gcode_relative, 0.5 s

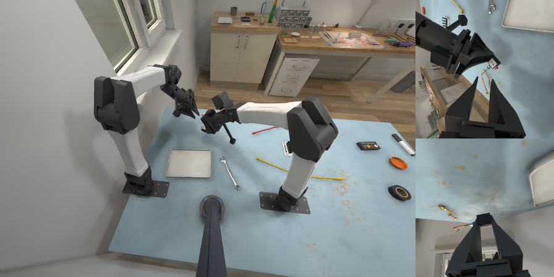R 368 47 58, 27 63 -73, -92 40 1, 24. L 388 117 143, 6 -66 -75, -7 74 -66, 27. Camera -88 8 635, 57 6 -82, 10 -99 0

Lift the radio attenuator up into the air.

T1 G91 G1 X-2.1 Y-4.9 Z38.3 A0.9 B-0.8 C19.6 S14.1
T2 G91 G1 X2.1 Y-13.8 Z-6.9 A-0.3 B-0.1 C0.3 S27.4
